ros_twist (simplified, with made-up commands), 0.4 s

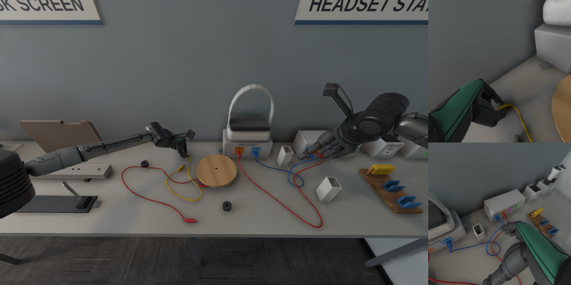R 487 -300 171, 16 40 -90, 55 -79 -26, 96, tips 15 -16 121, 21 110 122, 4 110 123, -13 111 120, -27 102 103. L 636 133 14, -2 -15 -99, -100 5 1, 0, tips 15 -37 124, 16 -56 125, 7 -45 62, -10 -42 56, -22 -41 51. Base. Head 0 35. Camera 135 0 521, 75 0 -66, 0 -100 0

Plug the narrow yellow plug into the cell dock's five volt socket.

right_twist: {linear: {x: 0.000, y: 0.000, z: 0.000}, angular: {x: 0.00, y: 0.00, z: 0.00}}
right_gripper: {position: 0.096}
right_thumb: {thumb_x: 0.000, thumb_y: 0.000, thumb_z: 0.000}
right_index: {index_x: 0.000, index_y: 0.000, index_z: 0.000}
right_middle: {middle_x: 0.000, middle_y: 0.000, middle_z: 0.000}
right_ring: {ring_x: 0.000, ring_y: 0.000, ring_z: 0.000}
right_little: {little_x: 0.000, little_y: 0.000, little_z: 0.000}
left_twist: {linear: {x: 0.000, y: 0.000, z: 0.000}, angular: {x: 0.00, y: 0.00, z: 0.00}}
left_gripper: {position: 0.006}
left_thumb: {thumb_x: -0.001, thumb_y: 0.015, thumb_z: 0.001}
left_index: {index_x: -0.003, index_y: -0.015, index_z: 0.000}
left_middle: {middle_x: 0.000, middle_y: 0.000, middle_z: 0.005}
left_ring: {ring_x: 0.001, ring_y: -0.001, ring_z: 0.003}
left_little: {little_x: -0.001, little_y: 0.002, little_z: 0.003}
cmd_vel: {linear: {x: 0.000, y: 0.000}, angular: {z: 0.000}}
head: {pan: 0.00, tilt: 0.00}
